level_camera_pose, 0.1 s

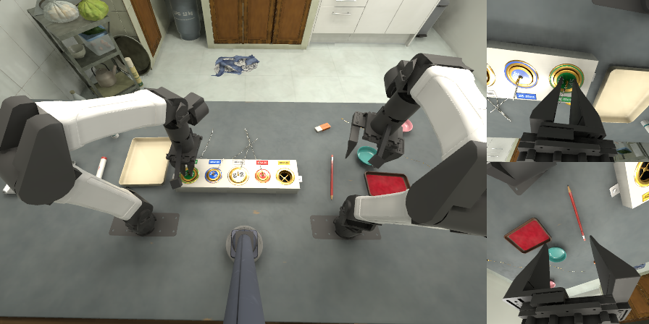R 328 485 298, -1 100 2, -93 -1 37, 75. L -175 571 299, -2 100 -1, -100 -1 9, 20. Camera 629, 0 86 51, 100 0 0
R582621324499600502407499537075 L456643325498600499400499509020

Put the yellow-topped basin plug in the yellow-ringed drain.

R582621324499600502407499538075 L457639325499600500400499498023
